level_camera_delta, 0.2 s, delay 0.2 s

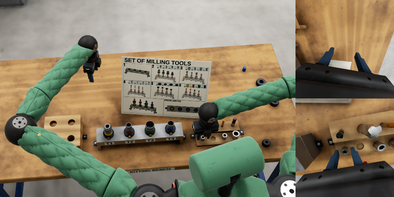R 258 1584 887, 0 100 0, 99 0 16, 37. L -269 1474 1177, 0 100 0, 18 0 98, 65. Base. Camera 2426, 0 82 57, 100 0 0

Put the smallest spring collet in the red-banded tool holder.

R500500500500500501463 L500500500 B500500500
